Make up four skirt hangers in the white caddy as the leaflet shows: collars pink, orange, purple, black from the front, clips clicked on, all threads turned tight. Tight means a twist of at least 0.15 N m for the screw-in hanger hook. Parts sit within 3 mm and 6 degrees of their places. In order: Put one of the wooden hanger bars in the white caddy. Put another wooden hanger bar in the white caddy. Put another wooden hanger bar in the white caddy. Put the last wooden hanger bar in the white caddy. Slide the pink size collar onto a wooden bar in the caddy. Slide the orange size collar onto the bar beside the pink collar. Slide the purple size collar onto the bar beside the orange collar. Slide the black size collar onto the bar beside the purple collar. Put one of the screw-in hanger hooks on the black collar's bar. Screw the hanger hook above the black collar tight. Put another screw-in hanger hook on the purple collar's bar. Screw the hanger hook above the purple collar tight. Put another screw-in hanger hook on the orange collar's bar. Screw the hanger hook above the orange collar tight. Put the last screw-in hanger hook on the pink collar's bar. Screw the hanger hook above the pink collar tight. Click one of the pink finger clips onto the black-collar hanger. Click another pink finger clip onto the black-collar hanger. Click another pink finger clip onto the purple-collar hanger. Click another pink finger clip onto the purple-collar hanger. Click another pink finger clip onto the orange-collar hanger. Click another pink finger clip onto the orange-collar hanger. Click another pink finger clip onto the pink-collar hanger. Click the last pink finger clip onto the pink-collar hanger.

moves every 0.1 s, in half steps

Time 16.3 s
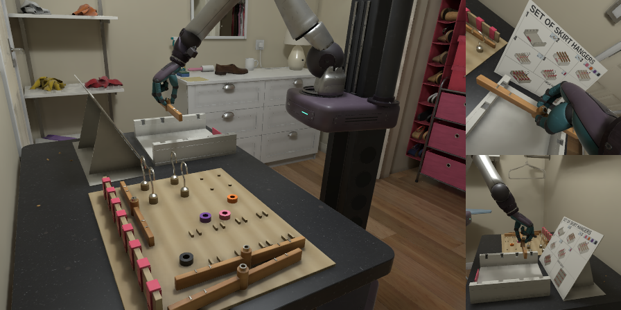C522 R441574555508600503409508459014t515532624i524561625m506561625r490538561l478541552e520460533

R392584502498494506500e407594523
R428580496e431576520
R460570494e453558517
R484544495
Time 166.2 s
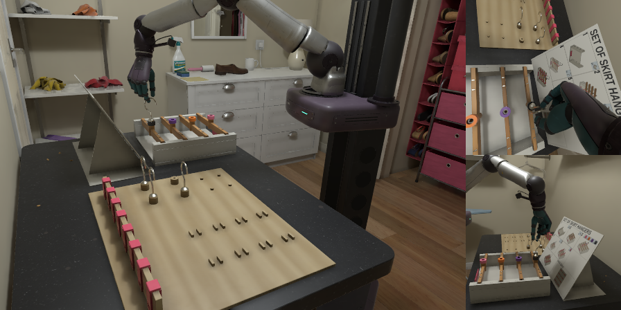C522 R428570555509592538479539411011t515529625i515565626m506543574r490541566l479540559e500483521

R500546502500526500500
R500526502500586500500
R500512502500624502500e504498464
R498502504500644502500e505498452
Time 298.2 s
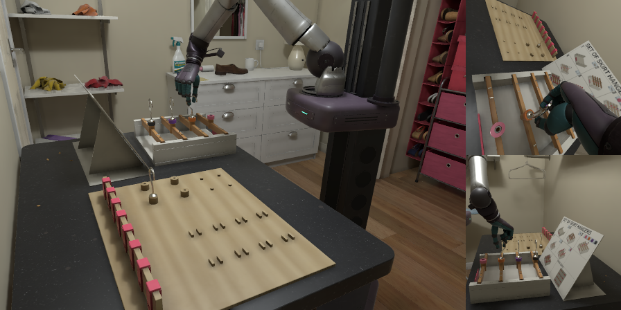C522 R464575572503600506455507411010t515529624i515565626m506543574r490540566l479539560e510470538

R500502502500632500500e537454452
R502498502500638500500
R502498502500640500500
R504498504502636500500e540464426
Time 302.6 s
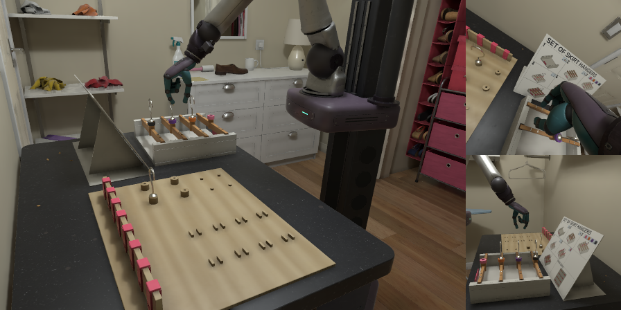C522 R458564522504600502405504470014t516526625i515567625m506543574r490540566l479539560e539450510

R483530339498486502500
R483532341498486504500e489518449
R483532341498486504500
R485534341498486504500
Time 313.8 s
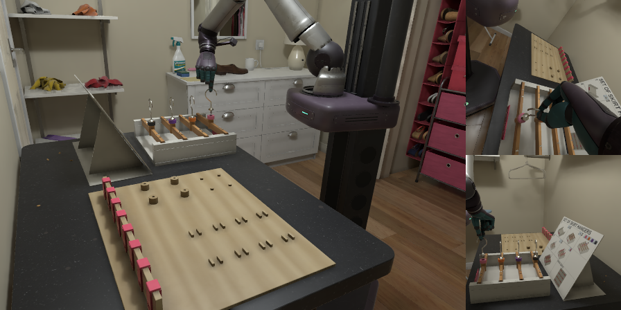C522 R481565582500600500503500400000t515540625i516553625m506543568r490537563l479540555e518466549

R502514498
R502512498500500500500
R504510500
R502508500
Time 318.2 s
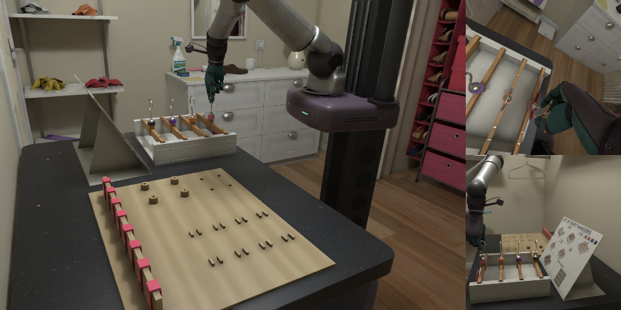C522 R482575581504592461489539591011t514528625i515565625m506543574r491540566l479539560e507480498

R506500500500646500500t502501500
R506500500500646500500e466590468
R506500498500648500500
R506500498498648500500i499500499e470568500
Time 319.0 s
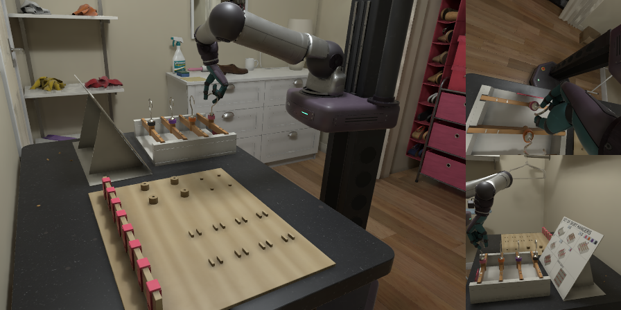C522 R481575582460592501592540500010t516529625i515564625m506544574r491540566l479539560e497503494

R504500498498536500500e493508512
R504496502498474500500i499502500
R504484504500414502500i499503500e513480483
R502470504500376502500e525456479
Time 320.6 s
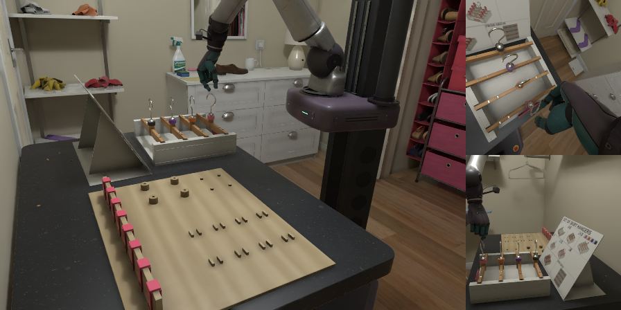C522 R482563581534592480420540546010t515529625i515564625m506544574r491540566l479539560e521461513

R500544496500368502500e504488578
R502554498500394502500e492502567
R502544498500432502500e488508545
R502524500500466502500
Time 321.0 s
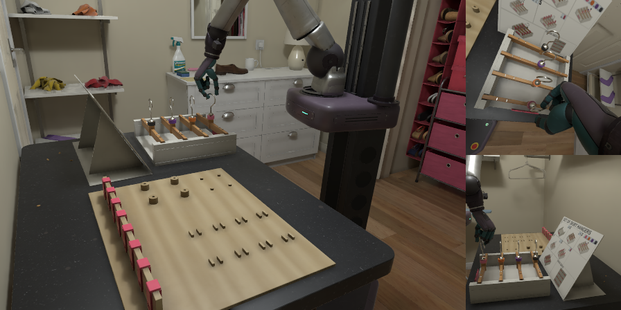C522 R482571582539592506409539487010t515529625i515564625m506544574r491540566l479539560e520460524

hold
hold
hold
hold
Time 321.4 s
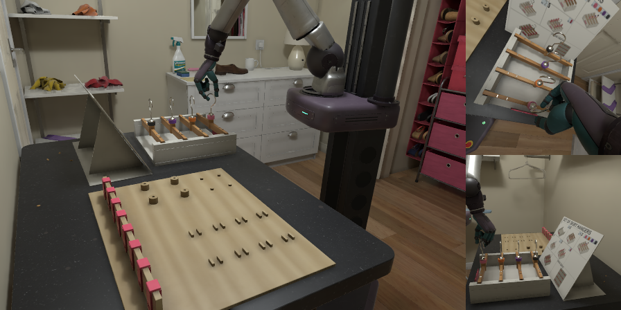C522 R482572582538592508410539482010t515529625i515564625m506544574r491540566l479539560e520460525

hold
hold
R504500500
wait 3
R502510502500528500500
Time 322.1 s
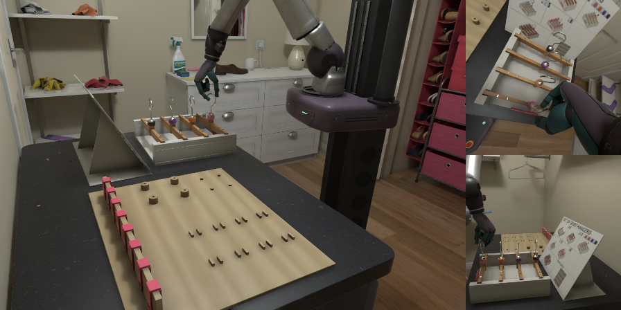C522 R483572582538592507410539483010t515529625i515564625m506544574r491540566l479539560e520460525

R502520504500560500500
R502520504500600500500e474524459
R502512504500626500500e469532436
R504504504500644500500e466544418
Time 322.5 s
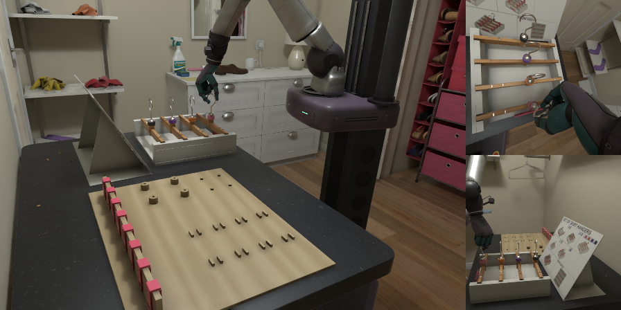C522 R483575581536592485415540534010t515529625i515564625m506544574r491540566l479539560e516463520

R506500504500650500500
R506500504500652500500e457572402
R506498504500652500500i500501500
R506498504502652500500e451598410
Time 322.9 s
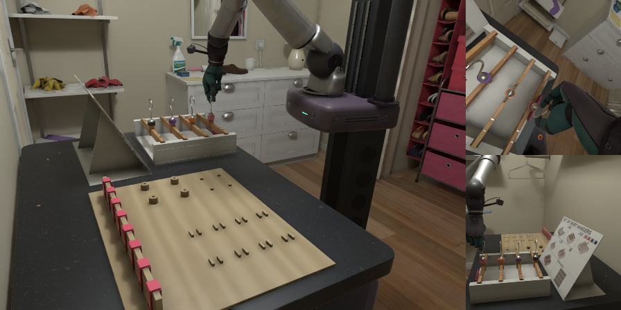C522 R482575581511592462473540588010t515529625i515564625m506544574r491540566l479539560e510473504

R508498502500652500500
R508500502500652500500e457602440
R506500500500654500500e462596460
R506500500500654498500t501500499
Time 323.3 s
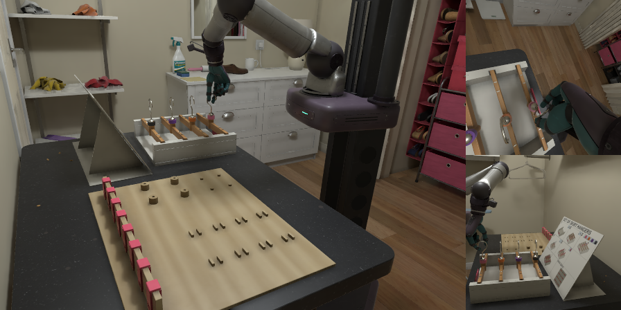C522 R482575581477592467551540577011t514529625i515565625m506544574r491540566l479539560e503490493

R506500498500654498500e470572494
R506500498498652500500
R504500496498650500500i499500500e473550517
R502500496498632500500t501502500i500497500
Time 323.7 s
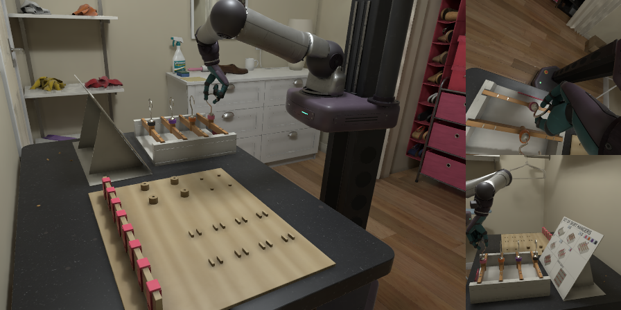C522 R482575581461592497591540510011t515529624i515565625m506544574r491540566l479539560e498500493

R502500498498602500500t501508499i501492498m500500497r499500498l500500498
R502498500498540500500t501513497i502487496r500500497
R502496502498474500500t501510498i501491497m500500497l501500497e502496498
R502484504498414500500t501503500i500499500m500500497r500500497
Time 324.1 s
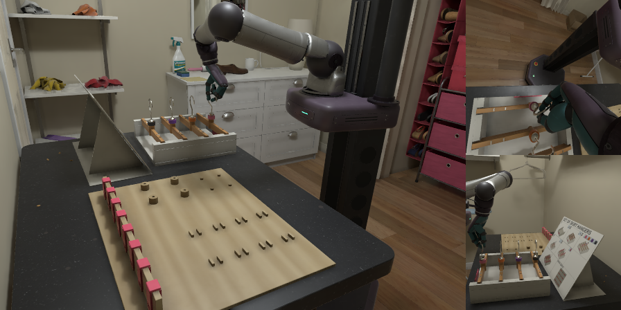C522 R482575582461592503592539492000t515539622i517554622m506544571r491540563l479539557e497503495

R502472506500376500500t500497501i499505502m500500497r500500497l501500498e523460481
R500460506500356500500t499489503i498511503m500499503r499501503l500500502e533440480
R500456504502350500500t499491502e539428486
R498454504502348500500e546414498
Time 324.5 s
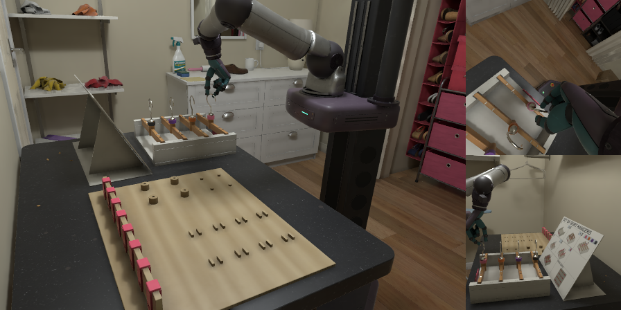C522 R482568581470592473568540561008t515530624i515564625m507543573r490541565l479539558e501494492

R498456502502348500500m500501502r500500502l500500502e551404509
R498464502502348500500e556398527
R496474502502348500500e558396543
R496488500502348500500e559398561
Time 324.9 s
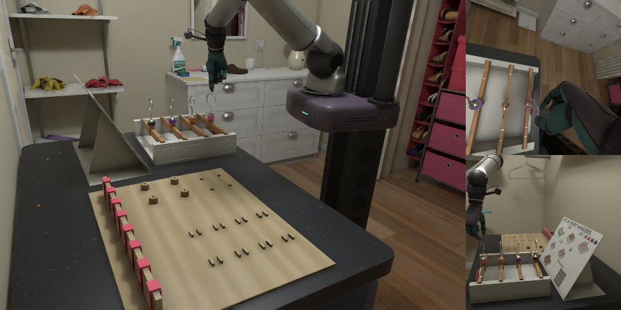C522 R482563581502592460495540592010t515529624i515565625m507544574r490540566l479539560e510477496

R496494500502348500500e560404577
R498498498502348502500
R498500498500348502500e555428591
R500510496500348502500
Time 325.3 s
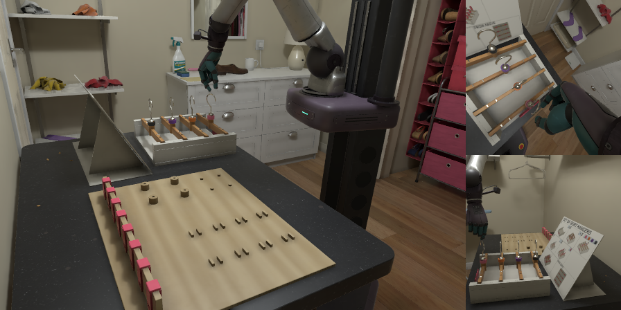C522 R483563581532592476426540554010t515529625i515565625m507544574r490540566l479539560e520462510

R500524496502350502500e523470587
R500544496502368502500
R500556498500396502500
R502556498500460502500
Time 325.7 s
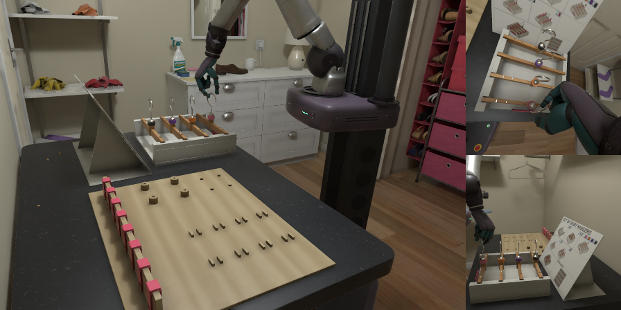C522 R483570582539592504408539492010t515529625i515565625m507544574r490540566l479539560e522458523

R502546502500526502500
R504528502500586500500e472524465
R504512504500624500500e469532438
R504502506500644500500e464542418
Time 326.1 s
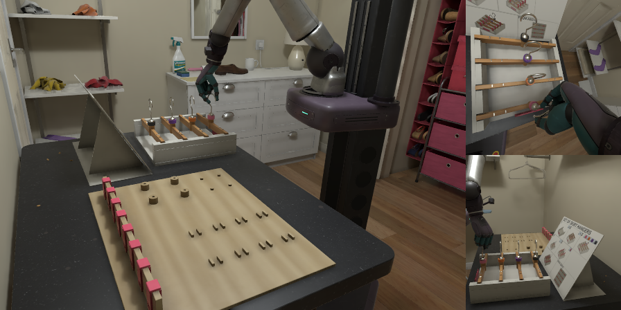C522 R483575581537592485415540534010t514529625i515564625m507544574r490540566l479539560e517462521

R504500506500652500500
R506500506500652500500t501500500e453572400
R506500504500652500500m499500500
R508500502502652500500
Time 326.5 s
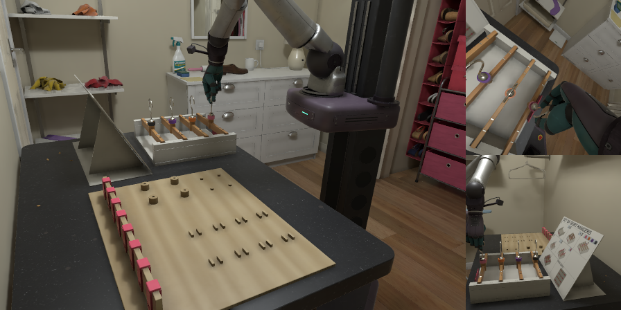C522 R482575581511592462472540587010t514529625i515564625m506544574r490540566l479539560e510472506

R508500502502654500500e454602420
R508500500500654498500t501500500i499502501e455604436
R508500500500654498500e458602456
R506500498498654498500e465588474
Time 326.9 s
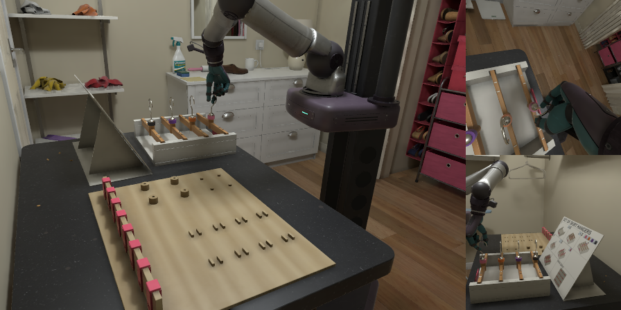C522 R482575581478592467551540577010t515529624i515564626m506544574r490540566l479539560e503489494

R506500496498654498500i500503500
R506500496498654498500t502500500e470562506
R506500496498650498500m500499500
R504500496498632498500
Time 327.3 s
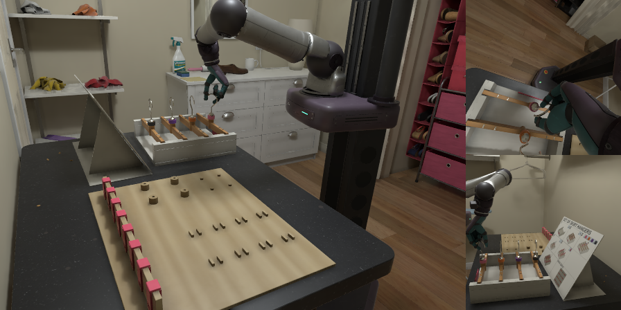C522 R482575582461592496591540509010t516529625i516565625m506543574r490540566l479539560e498500493

R504500496498602500500i499502500m501499500e483526521
R502500498498540500500m501500500
R502498502500474500500t500500499
R502484504500414500500e515474485
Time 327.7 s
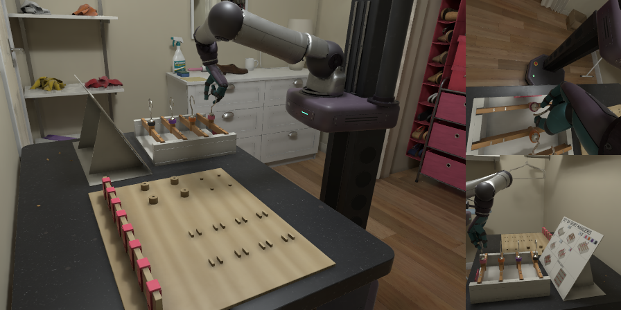C522 R482575582461592503592539492010t516529624i515565625m507543574r490540566l479539560e497502495

R502470504500376500500t499500500e525456479
R500458506500356500500i499500500m499500500e533438482
R500456506500350500500i500499500e539424488
R498454504502348500500e548412497
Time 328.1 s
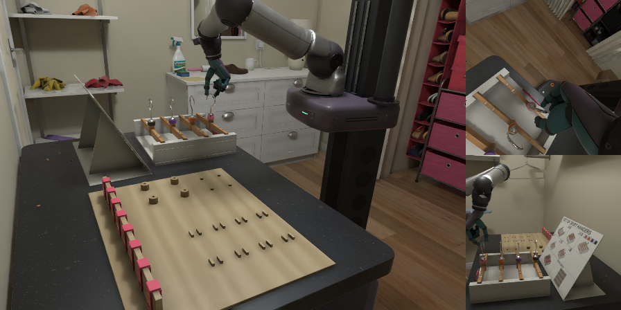C522 R482569581470592473568540561011t515529624i515566625m506543574r490540566l479539560e501493493

R498456504502348500500i500499500e553404511
R496464502502348500500e558398527
R496476502502348500500e558396545
R498488500502348500500e561398563
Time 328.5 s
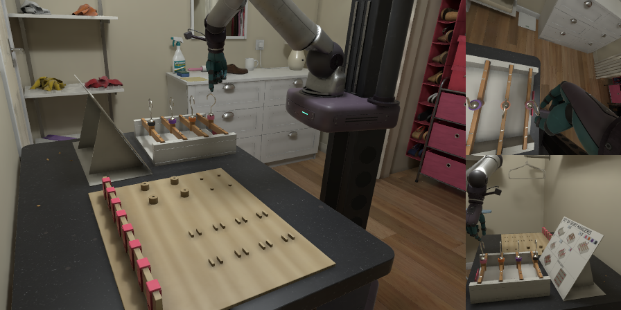C522 R482563581502592460496540592010t515529624i515565625m506543574r490540566l479539560e511476497

R498494498502348502500e562406577
R498496498500348502500
R498500496500346502500e555430593
R498510496502346502500
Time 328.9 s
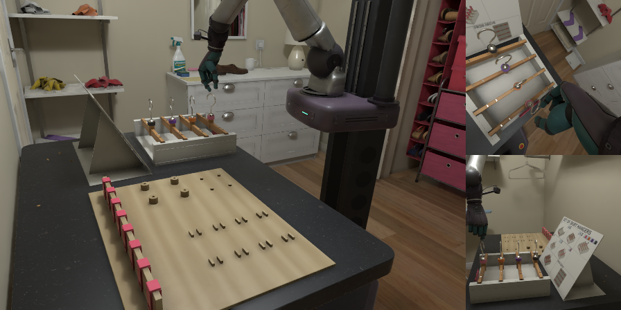C522 R483563581532592476426540554010t515529624i515565625m506543574r490540566l479539560e520461511

R498526496502350502500
R500544496502368502500e504490578
R502554498500394502500e487506565
R504548496498432502500
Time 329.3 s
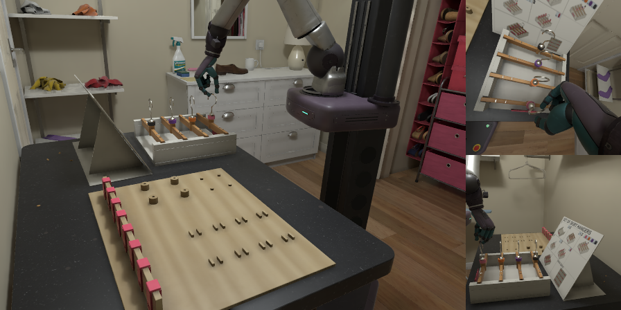C522 R483570582539592504409539490009t515529624i515563625m506543574r490540566l479539560e523458524

hold
hold
R504500500500498500500
hold
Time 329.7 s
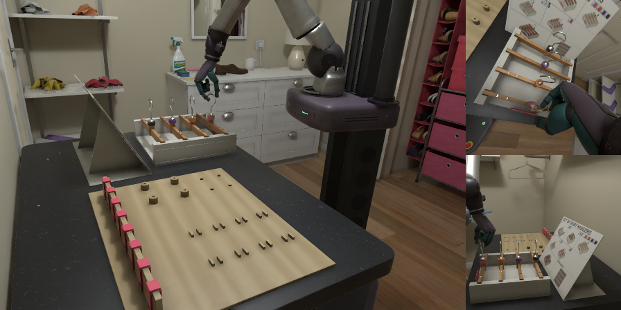C522 R483572582538592507410539482010t515529624i515564625m506543575r490540566l479539560e522459528

hold
hold
R500510502500528500500
R500520502500560500500
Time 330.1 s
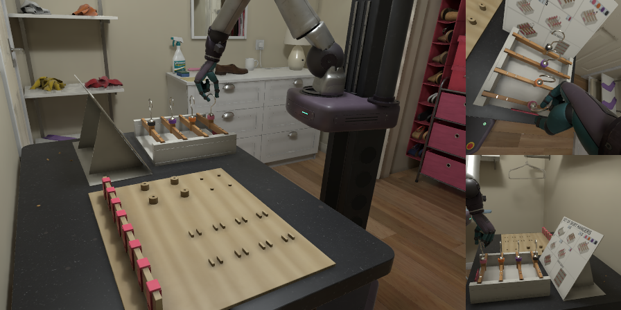C522 R483573582539592504409539489010t515529624i515564625m506543575r490540566l479539560e521459527

R502520504500600500500e474522457
R502512504500628500500e471528435
R504504506500644500500e463540416
R506500504500650500500
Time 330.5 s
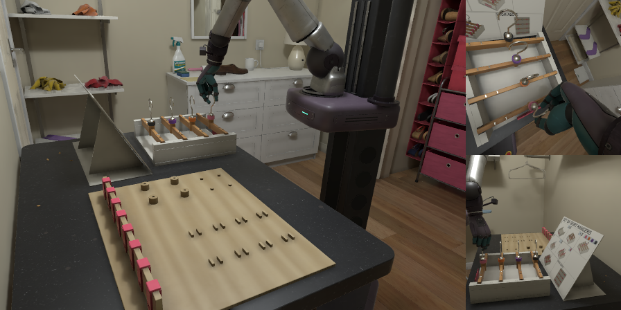C522 R483575582532592477424539552010t515529624i515564625m506543574r490540566l479539560e516463519

R506500504500652500500e453570398
R506498504500652500500
R506498504500652500500e449598405
R508498502500652498500
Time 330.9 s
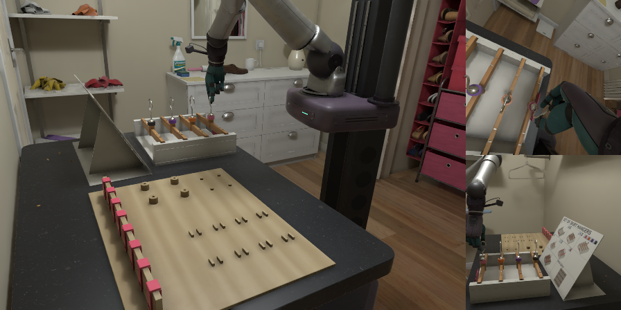C522 R482575581502592460492540591010t515529624i515564625m506543574r490540566l479539560e509475502

R508500502500652498500i500501500
R506500500500652498500i500502500e460594456
R506500500500654498500
R506500498500654500500e467576490
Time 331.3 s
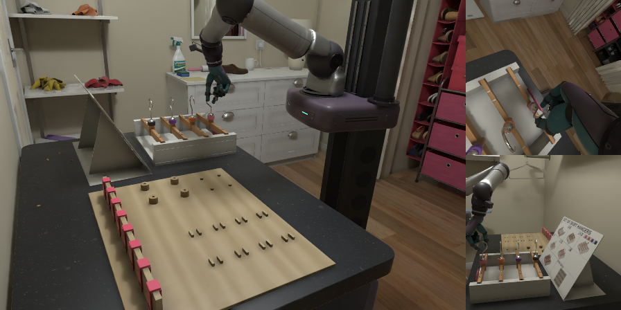C522 R482575581471592473567539563011t514528624i515565625m506543574r490540566l479539560e502491493

R506500496498654500500i499501500
R504500496498650500500i499500500e473552515
R502500498498632500500t502501500
R502500498498602498500i500499500
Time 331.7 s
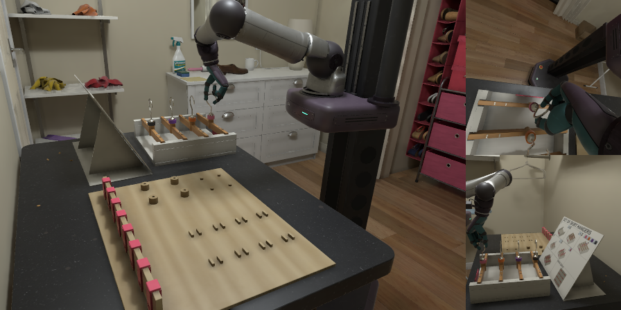C522 R482575582461592504592540494011t514529624i515565625m506543574r490540566l479539560e498501494

R502500500498540500500
R502498504498474500500e502494500
R502486506498414500500
R500472506500376500500e525456481
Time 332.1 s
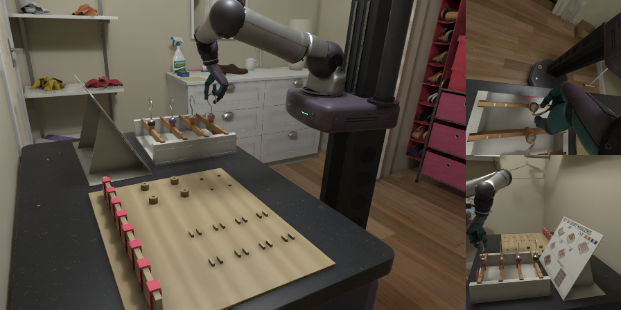C522 R482574582461592497592539508010t516529624i515565625m506543574r490540566l479539560e498500495

R500460506500356500500t499500500e533438482
R500454504500350500500e541424488
R498454504500348500500e546414500
R498456502500348500500e553404513
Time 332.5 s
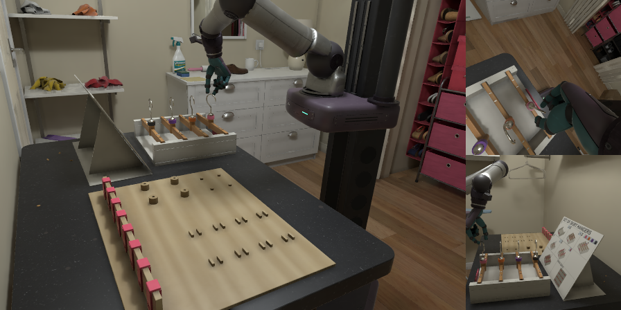C522 R482567582477592467553540575010t515529624i515565625m506543574r490540566l479539560e504488493

R498464502502348500500e558398527
R496476500502348502500e560396545
R498488500502348502500e561400563
R496494498502348502500
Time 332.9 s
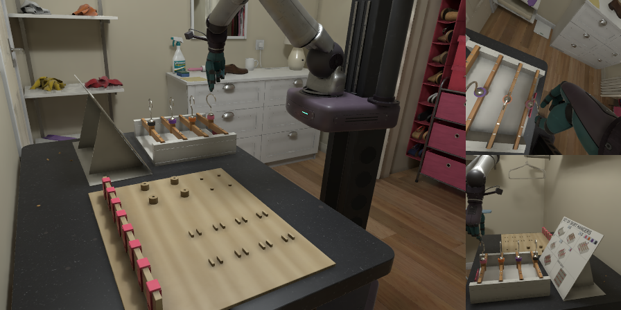C522 R482563581510592461475540588010t515529624i515565625m506543574r490540566l479539560e513471500

R498496500502348500500
R498500498502348500500e557432593
R498510496502346502500
R498526496500350502500e525472589
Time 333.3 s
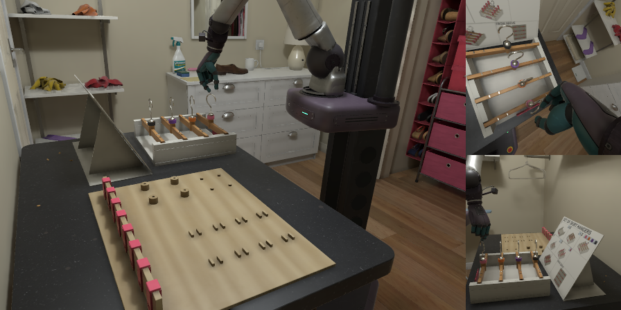C522 R483564581537592484416540536010t515529624i515565625m506543574r490540566l479539560e523459516

R500544496500368504500e504490578
R502556498500398502500
R502556500500460502500
R502544502500526502500
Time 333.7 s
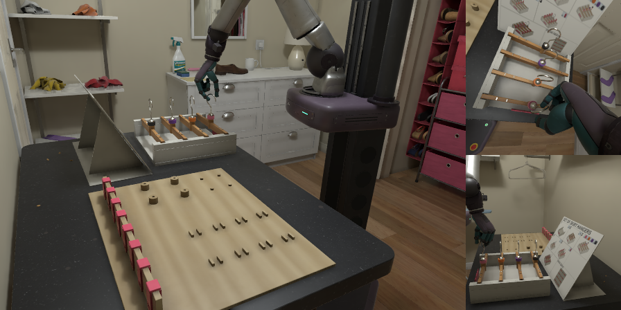C522 R483573582539592503408539492010t515529624i515564625m506543574r490540566l479539560e522458527

R502528502500586500500
R504512504500624500500e471526437
R504504504500644500500e463538416
R506500506500650500500
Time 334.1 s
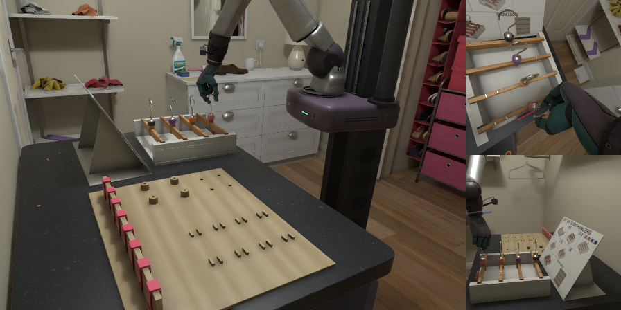C522 R483575581532592477424540552009t514529624i516563625m506543574r490540566l479539560e517463519

R506500506500652500500t501500500i499502501e450570397
R508500504502652500500
R508500502502654500500
R508500500500654498500i499503500m500501500e449602417
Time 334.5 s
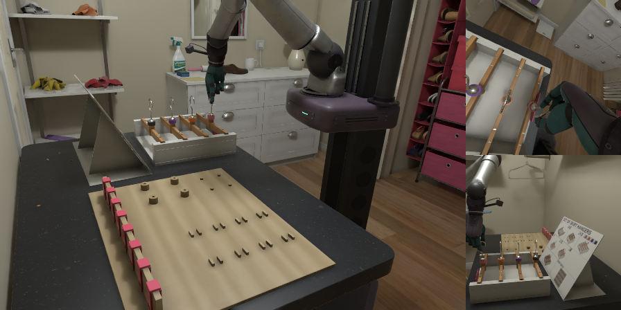C522 R482575581502592461492539592009t515529624i515563626m506543574r490540566l479539560e509475503

R508500500500654498500i499503500e452604434
R506500500500652498500i499503500e457600452
R506500498500652498500i499503500
R506500498498654500500t501500500e467574488
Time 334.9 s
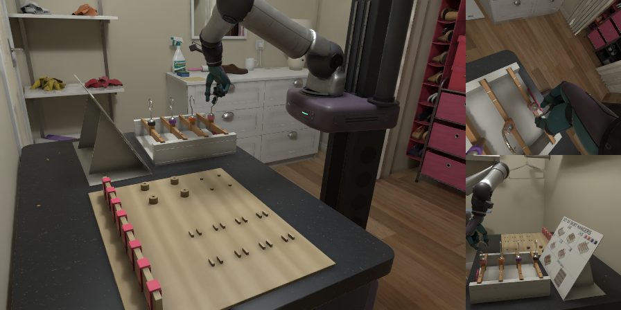C522 R482575582471592473566539564011t515529624i515565625m506544574r490540566l479539560e502491494

R506500496498654500500m500499501
R506500496498650498500e471554514
R504500496498632498500
R504500496498602498500i499502501
